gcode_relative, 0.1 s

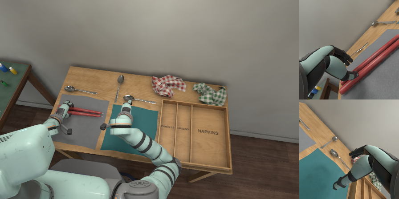R 405 -121 157, 16 0 -99, 99 0 16, 81, tips 13 -9 104, 18 88 105, 3 89 105. L 424 187 54, 38 1 -92, -92 -1 -38, 28, tips 13 -19 104, 18 -60 105, 3 -60 105. Base. Camera 56 -245 985, 47 3 -88, 13 -99 3

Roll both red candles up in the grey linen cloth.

T1 G91 G1 X5.8 Y15.3 Z-5.1 A-0.2 B0.6 C0.0 S76.7
T1 M100 (thumb) 0.1 4.5 0.4
T1 M100 (index) -0.1 -5.2 0.4
T1 M100 (middle) 0.0 -5.5 0.0
T2 G91 G1 X5.0 Y4.2 Z1.4 A0.0 B1.7 C0.0 S29.1
